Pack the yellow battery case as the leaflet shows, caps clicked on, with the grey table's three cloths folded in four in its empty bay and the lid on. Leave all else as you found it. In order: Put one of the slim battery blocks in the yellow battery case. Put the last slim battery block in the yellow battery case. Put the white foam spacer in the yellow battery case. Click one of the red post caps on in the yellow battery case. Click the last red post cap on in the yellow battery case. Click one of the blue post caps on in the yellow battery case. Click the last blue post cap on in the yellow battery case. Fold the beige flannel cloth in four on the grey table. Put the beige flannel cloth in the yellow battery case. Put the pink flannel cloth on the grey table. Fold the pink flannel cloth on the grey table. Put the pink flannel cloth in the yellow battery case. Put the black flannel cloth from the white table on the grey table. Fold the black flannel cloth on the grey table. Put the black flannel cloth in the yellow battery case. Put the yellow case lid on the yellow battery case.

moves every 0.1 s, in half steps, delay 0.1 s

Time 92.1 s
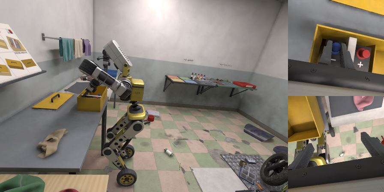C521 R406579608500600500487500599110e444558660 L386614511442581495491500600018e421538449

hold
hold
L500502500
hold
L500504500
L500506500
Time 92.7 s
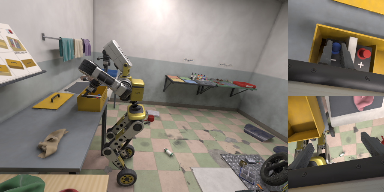C521 R406579608500600500487500599110e444558660 L386614511442581495491500600018e420538449

L500508500
L501508498
L501508498e501498503
L501512498
hold
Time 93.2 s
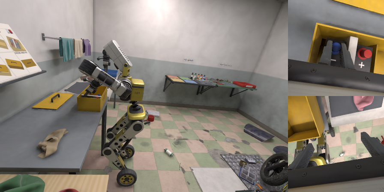C521 R406579608500600500487500599110e444558660 L386615511441580495491500600018e420538450

L499512497
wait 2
L499508497
L501504498
L501500498
L501498498
L501496498
hold
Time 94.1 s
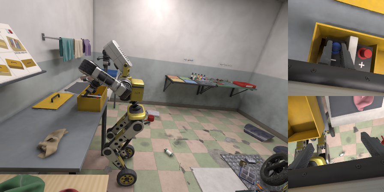C521 R406580608500600500487500599110e444558660 L386615511441581495491500600018e420538450

hold
L501496498500500500510
L501496498500500500508
hold
hold
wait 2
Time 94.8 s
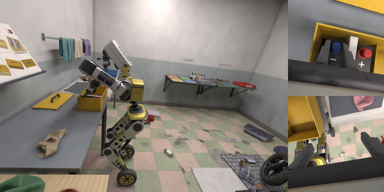C521 R406579608500600500487500599110e444558660 L386615511441581495491500600026e420538449

L500494500
L500486500
L500470500
L500456500
R498498499 L500444493499500502500e532474485
R492496497499502504493 L501434484499498504500
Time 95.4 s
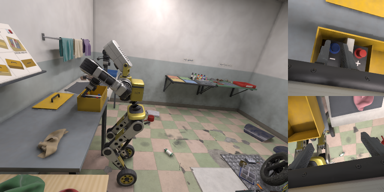C521 R406579608500600500487500599110e444558660 L386608511441581495491500600026e423536448

R482492495499504509500e491500499 L505434465498496511500
R474488492499504512493e486498496 L508438445496494517500
R468486490500504514500e487492494 L510442435497494519500
R465484491499506516494e486496496 L511442430498494521500
R465484491499506516500e486496496 L510442427497492522500
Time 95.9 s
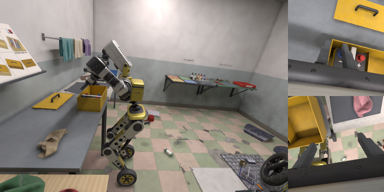C521 R401577607491600500490500600096e441557659 L387591500433573491487501599026e438531436

R465486491499506516493e487494494 L510444427495492521500
R465484491499506516500 L509442429495492521500
R468486490499506516500 L505454446496494517500
R480490494 L501480474
L499496494
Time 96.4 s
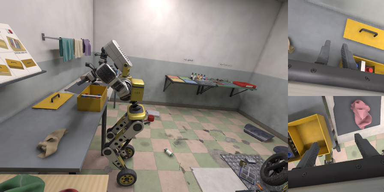C521 R391573604476597499496500600083e438555657 L390576481420559485481500598026e456538421

hold
hold
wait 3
R502502501
hold
hold
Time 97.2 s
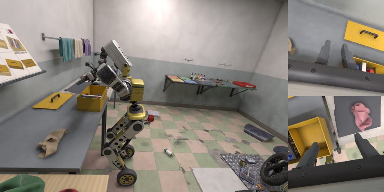C521 R391572604475597499497500600083e438554657 L390575480420558484481500598026e456538421

hold
B497500500
B488500500
B476500500
B464500500
B454500500
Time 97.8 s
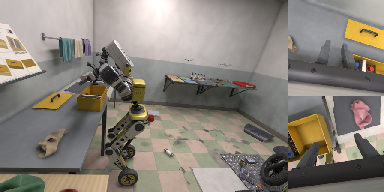C521 R395573605476597499497500600083e443555658 L395575481420558484481500598026e461538421

B447500500
B441500500
B438500500
B438500500
B440500500
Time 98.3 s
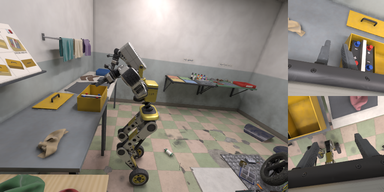C521 R426572609475597499497500600083e473554662 L425575485420558484481500598026e491538425

B443500500
B450500500
B459500500
B470500500
B481500500
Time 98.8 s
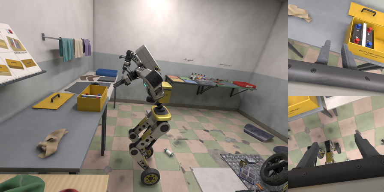C521 R455572613475597499497500600083e503555666 L455575489420558484481500598026e521538429

hold
B499500503
B501500509
B500500515
B500500521
